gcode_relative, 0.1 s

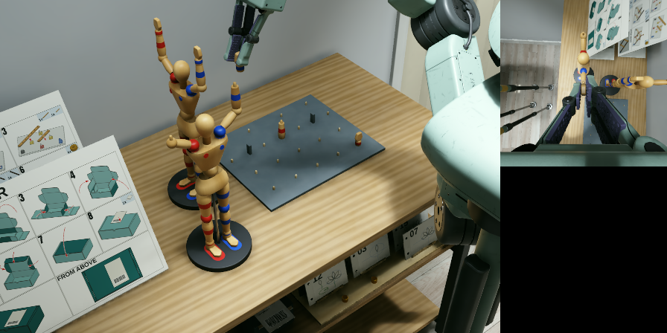R 636 169 442, -3 44 -90, 100 5 -1, 7. Base. Camera -206 700 1058, 63 -40 -66, -57 -82 -5

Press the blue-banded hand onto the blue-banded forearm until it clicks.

G91 G1 X-0.3 Y4.8 Z-4.4 A-0.1 B0.0 C-0.3 S0.0
